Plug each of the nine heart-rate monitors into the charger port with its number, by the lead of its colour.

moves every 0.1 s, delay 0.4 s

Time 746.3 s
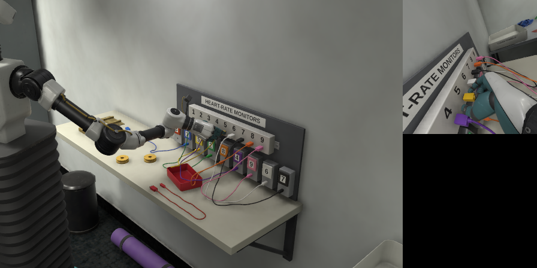C524 R524693691569545557564501423017t515525624i515571625m507543574r490540567l479540557e415675630

R499499498500498500500r500500499l501499501
R499500497499498500500i500496500r500500498
R499500497
R499500497500499499500
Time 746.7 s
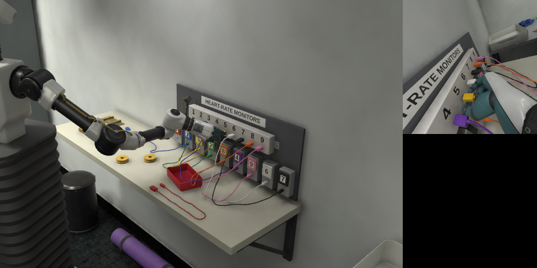C524 R524693691568544558564501424016t515526624i515569626m507544574r490540569l478540559e415675629

R499499498500499499500i500498499r500501499
Rr499501499
hold
Ri499500500
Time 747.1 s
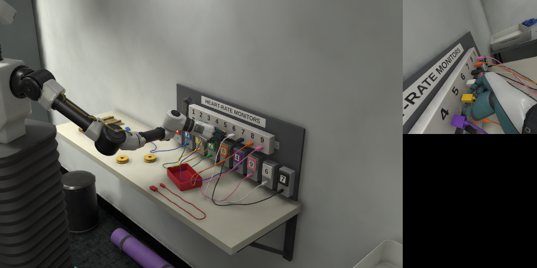C524 R524694690567545559566500425015t515526624i515567626m507544574r491540567l479539560e415674627

R498498500i499501500
Rt500505500i500497500
hold
Rt500505500i500499501
Rt500505500i500502500
Rt500505500
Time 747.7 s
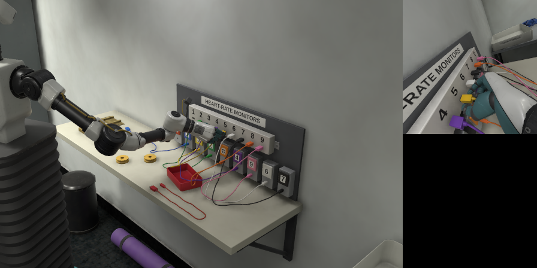C524 R524694689567544560567500426014t515526624i515566625m507544574r490541566l479539560e415673626

Rt500505500
Rt500502499i500497499
Rt501514495i502484496m500500498r500500499l500501498
Rt502525489i504473490m500500497r500500497l500500497
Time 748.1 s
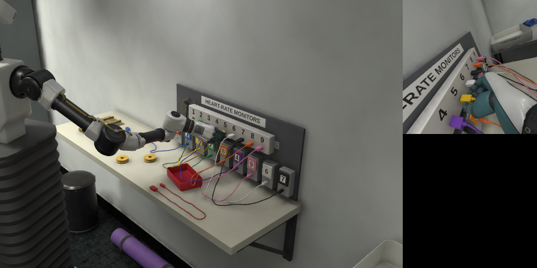C524 R524694689567544560567500426008t515532625i515565626m507544574r490541566l479539560e415673626

Rt504531486i506469487m500500497l501500497
Rm500500497r500500497l501500497
Rm500500497r500500497
Rm500500497l500500498
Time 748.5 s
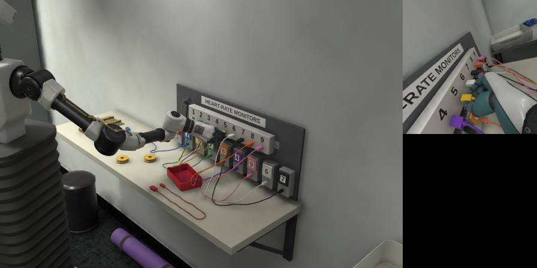C524 R524694689567544560567500426004t515535624i515564625m507544573r490541565l479539559e415673626

Rm500500497r500500497l500500498
hold
Rt504531485i506470486m500500497r500501497l500501498
R499498500500501500500
R500498502501502501500m500500497r500501498l500501498
